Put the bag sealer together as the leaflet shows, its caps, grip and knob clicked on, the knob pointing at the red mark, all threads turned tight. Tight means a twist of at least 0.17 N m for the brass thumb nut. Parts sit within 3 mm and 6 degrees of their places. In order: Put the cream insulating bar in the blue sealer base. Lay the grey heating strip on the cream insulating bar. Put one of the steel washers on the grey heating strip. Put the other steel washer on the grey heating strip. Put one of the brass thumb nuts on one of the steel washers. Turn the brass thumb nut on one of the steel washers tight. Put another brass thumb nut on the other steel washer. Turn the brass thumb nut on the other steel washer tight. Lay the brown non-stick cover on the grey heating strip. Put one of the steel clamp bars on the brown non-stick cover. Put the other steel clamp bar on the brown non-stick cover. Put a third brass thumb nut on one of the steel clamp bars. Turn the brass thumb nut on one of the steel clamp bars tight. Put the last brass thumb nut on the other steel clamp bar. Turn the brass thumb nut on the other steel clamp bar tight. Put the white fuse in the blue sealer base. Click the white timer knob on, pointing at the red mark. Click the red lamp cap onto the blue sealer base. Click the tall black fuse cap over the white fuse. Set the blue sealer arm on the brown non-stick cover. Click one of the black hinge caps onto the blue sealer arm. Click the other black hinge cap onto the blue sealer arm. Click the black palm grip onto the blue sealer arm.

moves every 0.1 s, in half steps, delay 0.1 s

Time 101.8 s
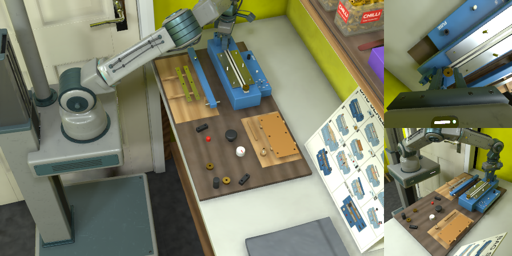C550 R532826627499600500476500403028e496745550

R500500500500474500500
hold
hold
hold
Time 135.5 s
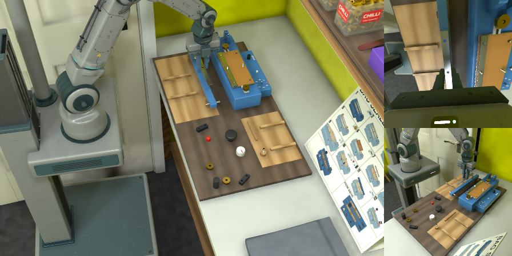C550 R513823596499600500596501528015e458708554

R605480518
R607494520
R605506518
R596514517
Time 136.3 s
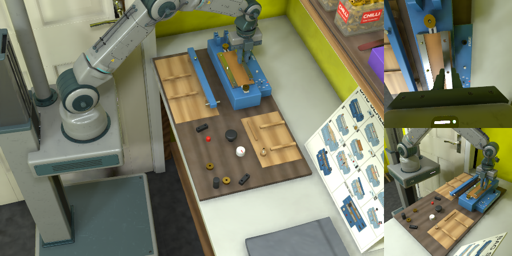C550 R547823602499600500596501528015e479727560

hold
hold
R498502501
R500506500
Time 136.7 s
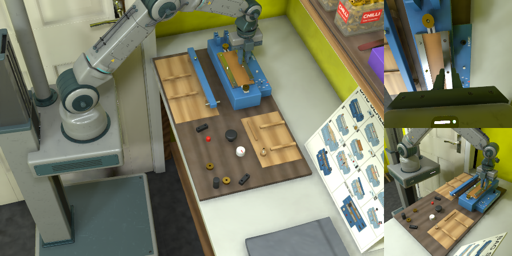C550 R548824602499600500596501528015e479728561

R500508500
R499506498500498500500
hold
R500502500
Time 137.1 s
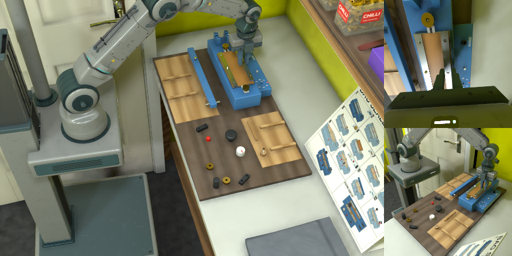C550 R548825602499600500596501529015e480728561

R500506500
R500508500
R500506500
R500504500
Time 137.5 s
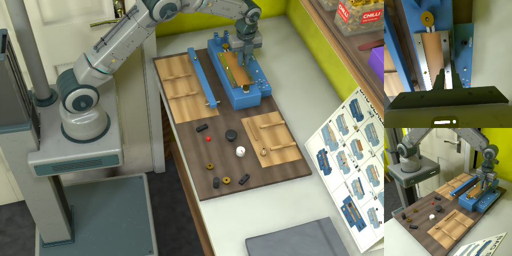C550 R548826602499600500596501529015e480728561

R500504500
R500504500
R500504500
R500504500
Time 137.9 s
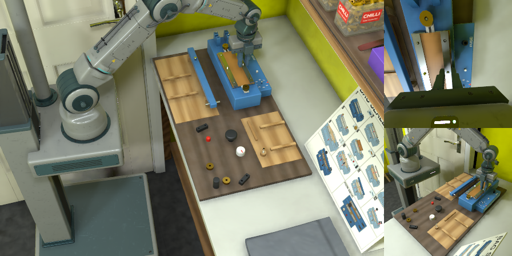C550 R548827602499600500596501529015e481729561

R497504499
hold
R500500500
hold
hold
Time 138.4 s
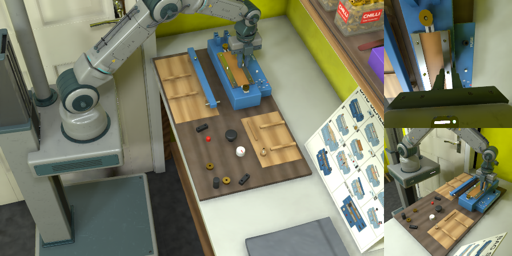C550 R547828602499600500596501529015e481729561

R500500500500500500510
R500500500500500500506
hold
hold
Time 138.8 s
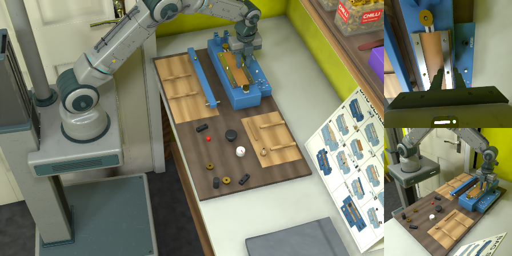C550 R548828602499600500596501529021e481729561

hold
hold
R499480496500500500514
R496460489500496500500e492482482
R485456454500482500500
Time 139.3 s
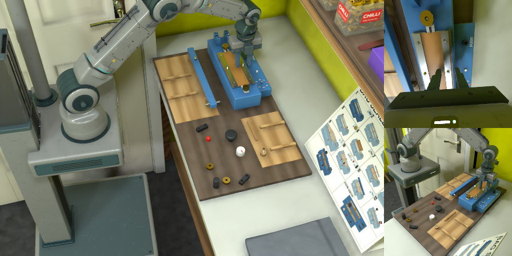C550 R547826602499600500596501529035e480729561

R475470416500466500500
R470480394500458500500
R466488391500456500500
R466496391498454501500
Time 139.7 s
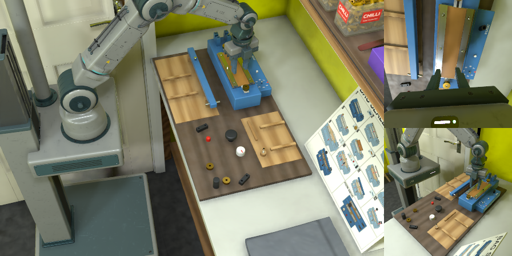C550 R543820585500600500586500551035e475720550

R466500389498454501500
R466506391501454502500
R466512391501456502500
R466520391500456500500
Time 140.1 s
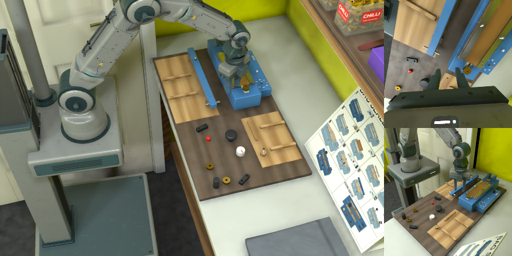C550 R536820562500600500564500577035e469712537

R467524393498456501500
R467528393498456501500e487492441
R470530394500456500500
R467530393500456500500
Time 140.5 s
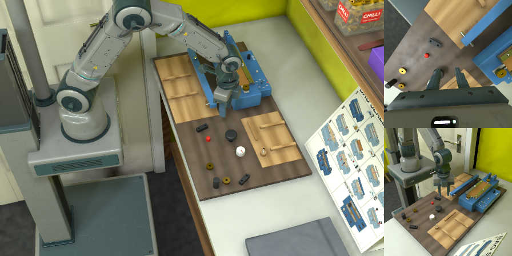C550 R529826540500600500537500593035e465709525

R468532395500456500500
R468534397500456500500
R468536397499456503500
R469534399498458501500
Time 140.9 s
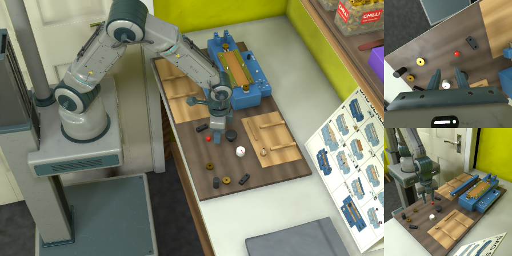C550 R523833518500600501506499600035e462709513

R471534406500462500500
R478528432500472500500
R487522460500482500500
R494512483
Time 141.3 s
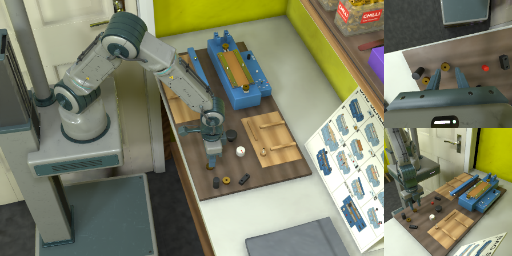C550 R518839501500600501482499598035e461712502

hold
hold
hold
hold
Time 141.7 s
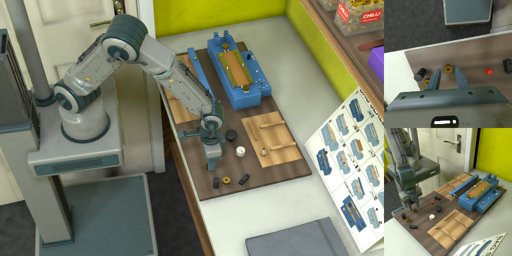C550 R518840499500600501480499598035e462713500

hold
R500514500
R501526502
R501526502
R500516500
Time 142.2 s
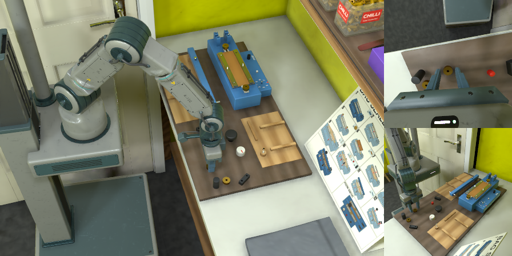C550 R518843499500600501480499598035e463714500

hold
R500502500
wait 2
R500500500501500502464
hold
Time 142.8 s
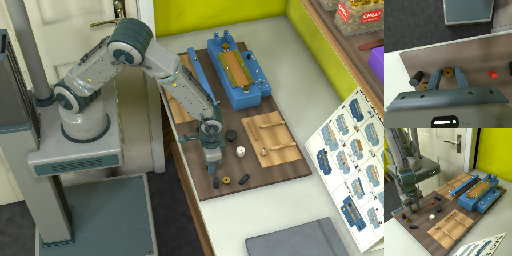C550 R518845499500600501480499598035e465715500

R500500500500500500500
hold
hold
hold
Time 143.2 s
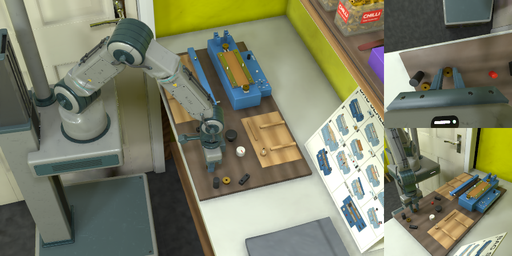C550 R518845499499600501480499598023e465715499

R501486510500490500500
R504470524500478500500
R507464548500456500500
R512466570500436500500
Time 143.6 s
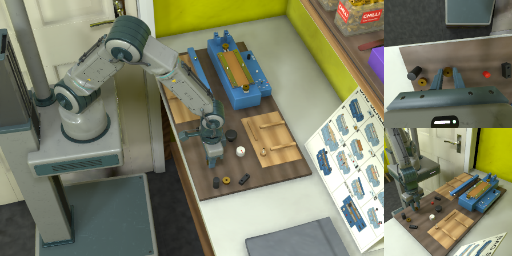C550 R518841503499600501469499595023e463714500

R516470581500426500500e496494512
R515470584500424500500e499496511
R514472582500424500500e501498510
R514474582500424500500
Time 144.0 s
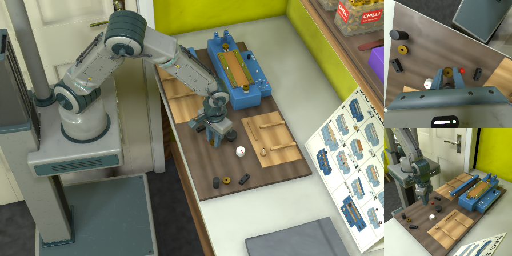C550 R521835517499600501430499571023e462712503

R514476582500424500500
R514476582500426500500
R514476582500426500500
R515478584500424500500
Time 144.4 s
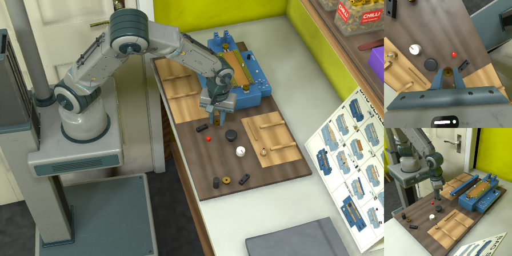C550 R524829536499600500402499517023e464712506

R516480581502424499500
R514480582502424499500
R514482582500424500500e535524505
R515484584500424500500
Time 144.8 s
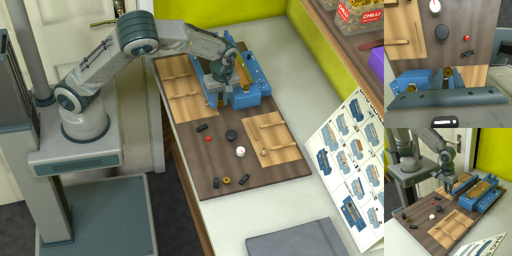C550 R526825551499600500405499469023e469715508

R516486581500426500500
R514486582500426500500
R513488584500424500500
R515490584502424499500
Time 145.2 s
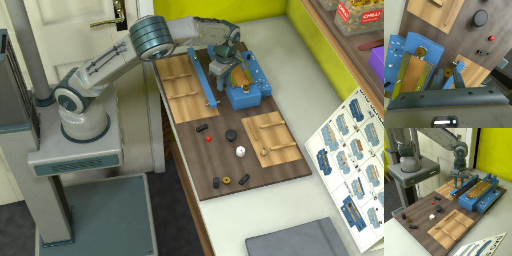C550 R529822571499600499440499420023e477721511

R516492581502424499500
R514494582500426500500
R513498578500428500500
R513502572500434500500
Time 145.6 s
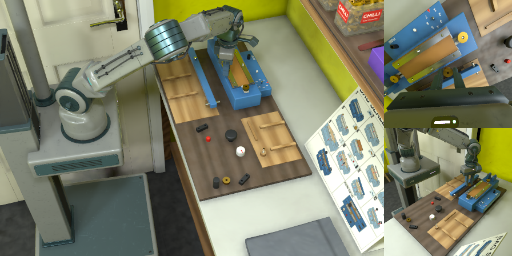C550 R532820588499600500491499400023e486729518

R510508551500452500500e531538525
R506514532500472500500
R502510512502488499500
hold
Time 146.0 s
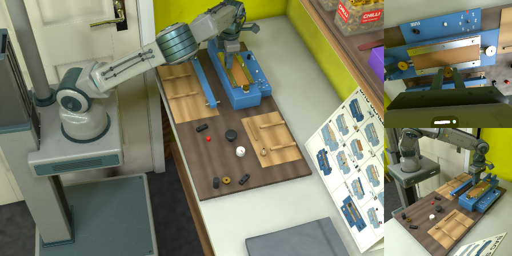C550 R534822597499600499522499402023e493736524

hold
R500500500
hold
R500502500
R500506500500502500500
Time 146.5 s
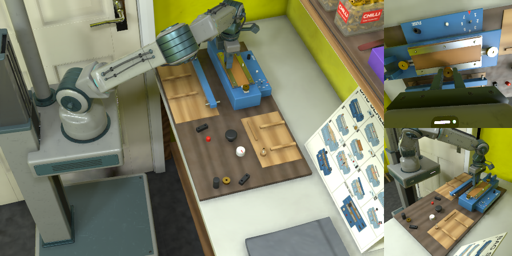C550 R534822598499600500522500402023e493737524

R500506500500512500500
R500504500500522500500
R500502500500528500500
R500504500500528500500
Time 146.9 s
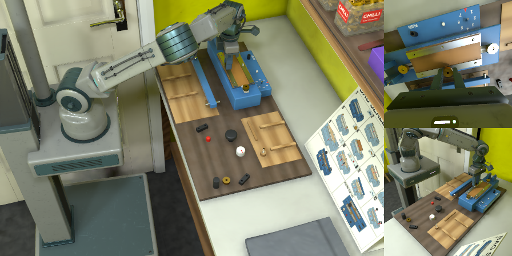C550 R534824598499600500512500401023e493736524

R500504500500528500500
R499504498500526500500
R498504501500518500500
R500504500
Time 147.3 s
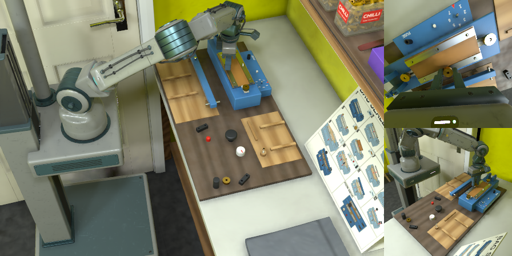C550 R534825598499600500492500400023e492735526

R500504500
hold
hold
R500504500500534500500
R500502500500570500500
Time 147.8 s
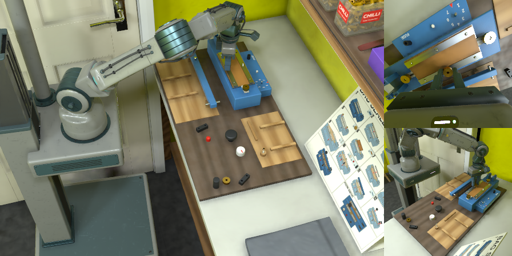C550 R534825598499600500491500400023e492735526

R500502500500596500500
R500502500500608500500e484480522
R500502500500614500500
R500502500500614500500
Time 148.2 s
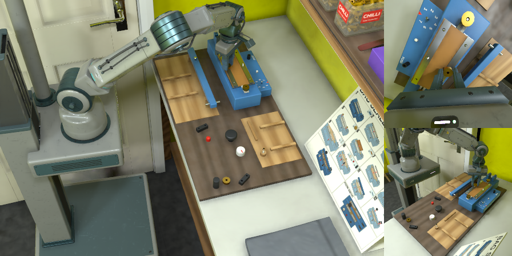C550 R533825598499600500435500424023e489731530

R500502500498614501500
R500502500498614501500
R500502500498614501500
R500502500500614500500
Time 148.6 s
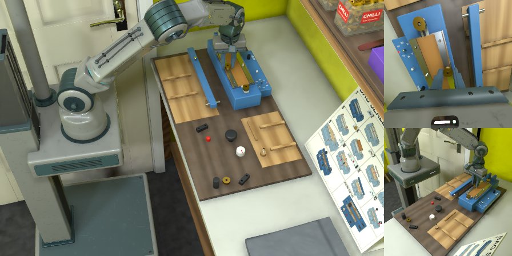C550 R533825598499600500400499497023e484726536

R500502500500614500500e483486526
R500502500500614500500
R500502500498614501500
R500502500498614501500
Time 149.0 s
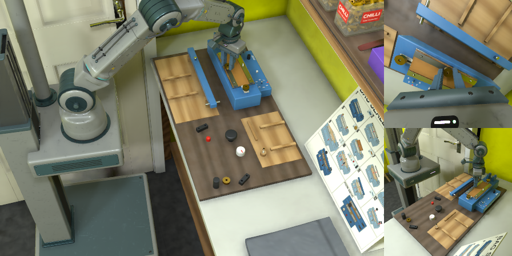C550 R533825598499600500423499564023e480722542

R500502500500614500500
R500502500499614498500
R500502500500614500500
R500502500500614500500e485496526
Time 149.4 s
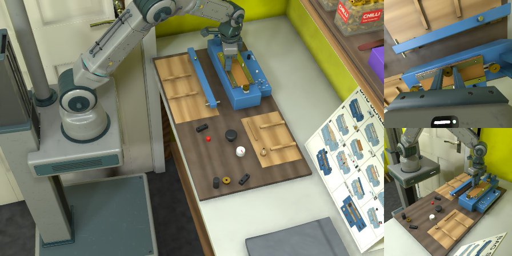C550 R533825598499600500504500600023e476720549

R500502500498614501500
R500502500498614501500
R500502500500614500500
R500502500500614500500
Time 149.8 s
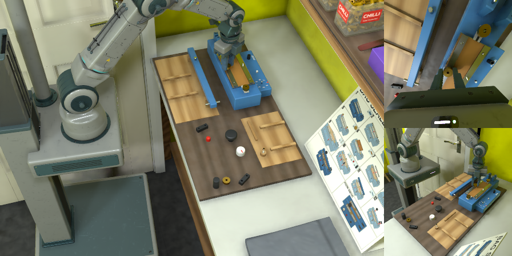C550 R533825598499600500576501564023e473719555

R500502500498614501500
R500500500498614501500
R500500500500614500500e487500525
R500500500500610500500
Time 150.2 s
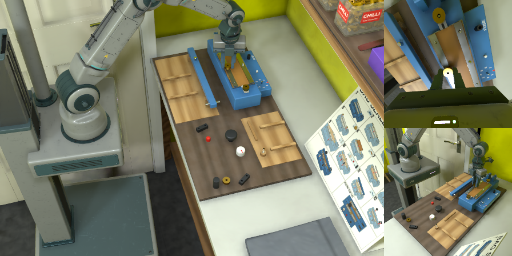C550 R533825598499600500599501488023e469719562

R500500500500594500500
R500500500498570501500
R500500500498540501500
hold
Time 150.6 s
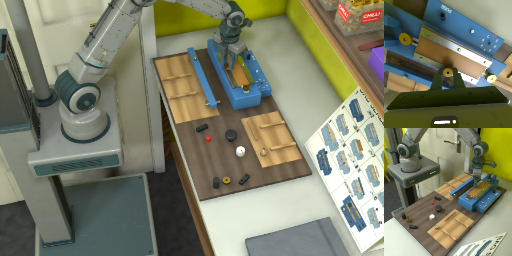C550 R533826598499600500570501428023e467719567

hold
hold
R500500500499500498510
R500500500500500500505
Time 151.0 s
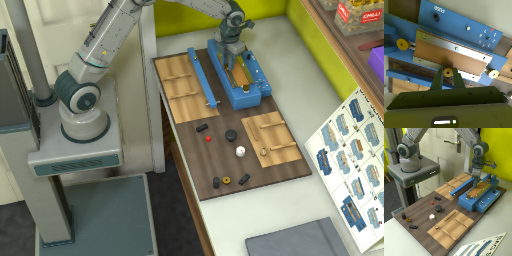C550 R533826598498600500565501424023e466719567

R500500500500500500500
hold
R500500500500480500500
R500500500500446500500
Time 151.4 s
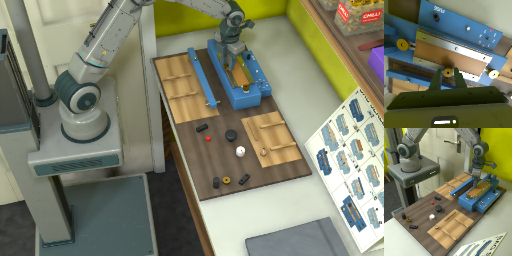C550 R533826598499600500566501425028e466719567

R499500498500414500500
R500500500502394499500
R500500500502384499500e520498464
R500500500500380500500
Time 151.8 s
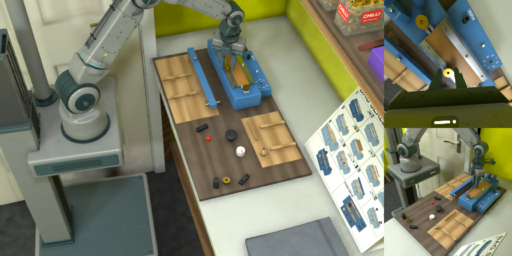C550 R533826598499600500598501479028e468719563

R500500500500380500500
R500500500500380500500
R500500500501380502500
R499500498501380502500
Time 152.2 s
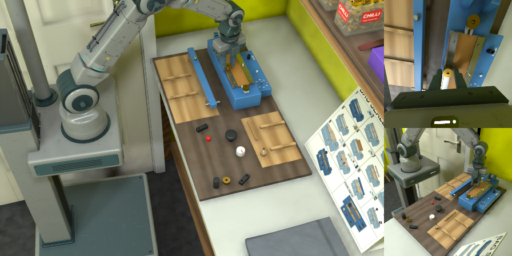C550 R533826598499600500579501561028e472719557

R500500500500380500500e520506464
R499500498500380500500
R500500500501382502500
R500500500501382502500
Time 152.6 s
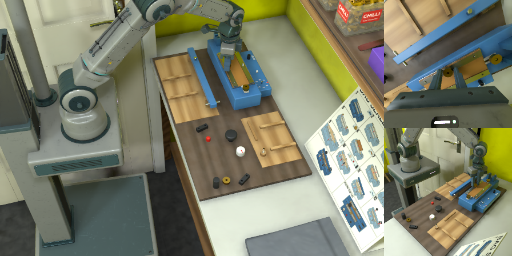C550 R533826598499600500505501600028e476720550

R500500500500380500500
R499500498500380500500
R500500500501380502500e524516463
R500500500501380502500
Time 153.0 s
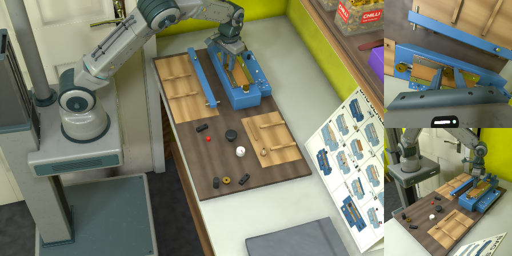C550 R533825598499600499427500568028e480722544

R501500497502380499500
R500500500502382499500
R500500500500382500500
R500500500500380500500e525526467
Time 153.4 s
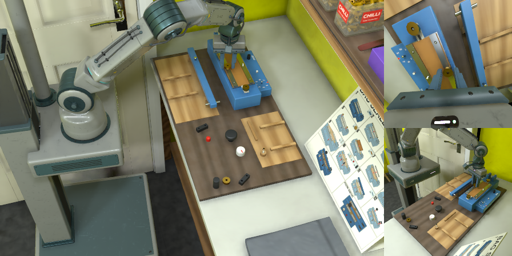C550 R533825598499600500401499489028e484726536

R500500500500380500500
R501500497500380500500
R500500500500380500500
R500500500501380502500
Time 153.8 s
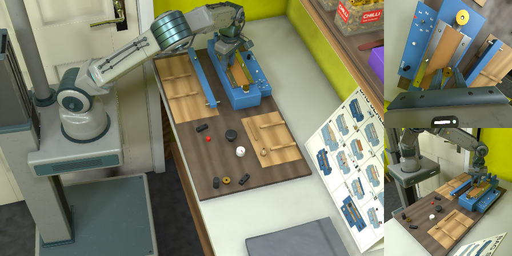C550 R534825597499600500444499417028e489731530

R500500500501392502500e520532472
R500500500502414499500
R500502500502442499500
R498500501500474500500
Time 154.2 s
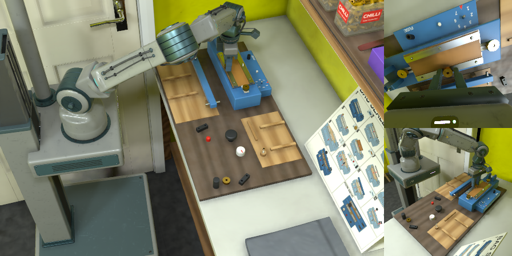C550 R534825597499600500511500401028e493737525

hold
R500498500500500500500
R500500500
hold
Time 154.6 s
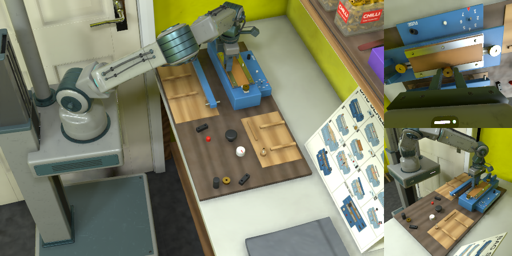C550 R534825597499600500518500402028e493737524

R500500500500500500472
hold
hold
hold
R500500500500520500500
